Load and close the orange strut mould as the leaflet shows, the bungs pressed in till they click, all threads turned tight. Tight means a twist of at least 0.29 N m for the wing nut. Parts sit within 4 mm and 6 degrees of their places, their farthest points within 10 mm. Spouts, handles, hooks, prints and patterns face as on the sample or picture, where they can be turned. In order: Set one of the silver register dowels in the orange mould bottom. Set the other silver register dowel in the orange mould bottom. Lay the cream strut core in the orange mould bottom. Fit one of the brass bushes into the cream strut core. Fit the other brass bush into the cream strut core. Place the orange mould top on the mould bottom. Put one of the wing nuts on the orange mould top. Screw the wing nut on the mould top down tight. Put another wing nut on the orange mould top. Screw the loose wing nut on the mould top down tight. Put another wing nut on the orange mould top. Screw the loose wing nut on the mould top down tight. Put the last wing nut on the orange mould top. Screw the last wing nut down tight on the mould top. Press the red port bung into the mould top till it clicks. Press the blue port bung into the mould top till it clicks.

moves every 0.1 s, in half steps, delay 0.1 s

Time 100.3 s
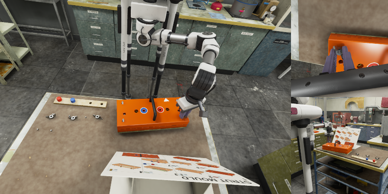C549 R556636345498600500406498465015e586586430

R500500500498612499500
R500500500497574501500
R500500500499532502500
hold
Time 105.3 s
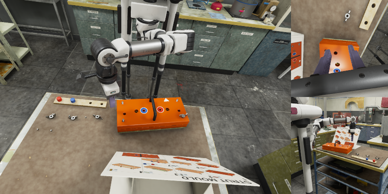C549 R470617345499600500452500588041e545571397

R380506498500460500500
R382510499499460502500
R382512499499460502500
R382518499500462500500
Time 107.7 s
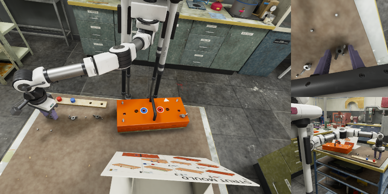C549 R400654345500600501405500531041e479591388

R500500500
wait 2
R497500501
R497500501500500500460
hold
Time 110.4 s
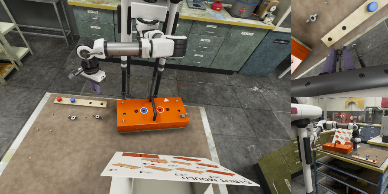C549 R452633375499600499411500546016e540574393

R583480548503506499500
R568484538
R556486532501504498500
R551490528
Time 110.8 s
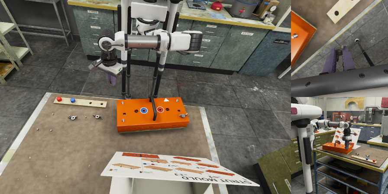C549 R468629385499600499413500550016e557573403

R533492519
hold
R500500500
hold
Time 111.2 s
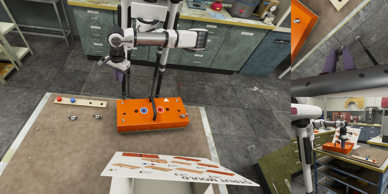C549 R475627389500600499414500551016e563573408

hold
B500501500
B501504500
B502510500
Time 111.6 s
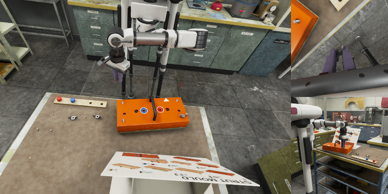C549 R475627389500600500414500551016e563573408

B504516500
B505522501
B506527501
B506531501
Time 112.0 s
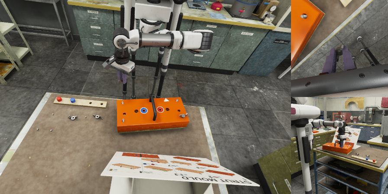C549 R482627387500600500414500551016e569573406

B507535500
B508538500
B509541500
B509544501
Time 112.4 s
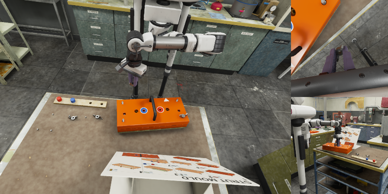C549 R496627383500600499414500551016e582573403

B509545501
B510546501
B510546501
B510546501
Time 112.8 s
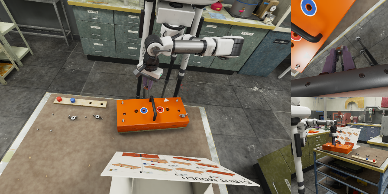C549 R515627379500600499414500550016e600573399

B509545501
B509543501
B508540500
B508537500
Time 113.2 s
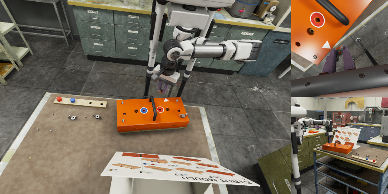C549 R533627374500600500413500550016e619573395

B507533500
B506529501
B505524501
B504519501
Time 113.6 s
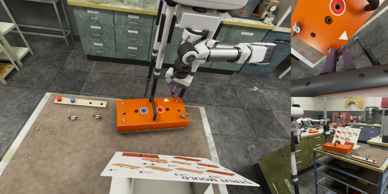C549 R546627371500600500413500550016e632573391

B503513500
B502508500
hold
hold
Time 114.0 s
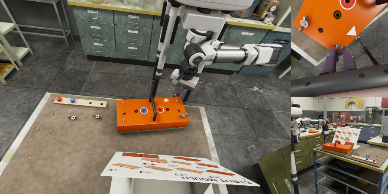C549 R551627369500600500413500550016e638573390

hold
R504508500
R509514500
R509518500
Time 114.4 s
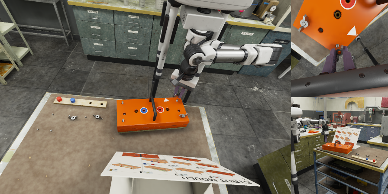C549 R551628369500600499413500550016e639573390

R504514502
R499510502
hold
hold
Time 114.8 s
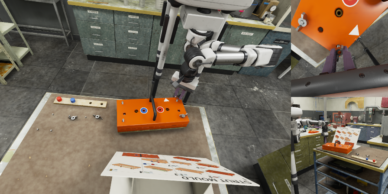C549 R552631370500600500413500550016e640574390

hold
R503504499
R505510498
R503516499
R500518500
R500520500
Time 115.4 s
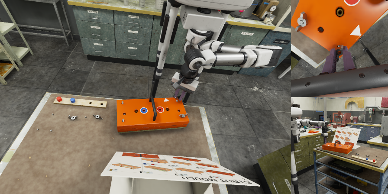C549 R553633369500600500413500550016e640575390

R500518500
R500512500
hold
hold
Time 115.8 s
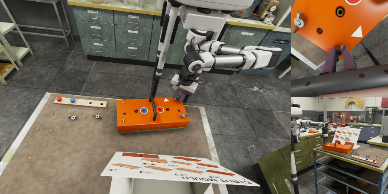C549 R553635369500600500413500550016e640576390

R499508502500542500500
R499508502500584500500
R499508502500608500500
R499508502500612500500
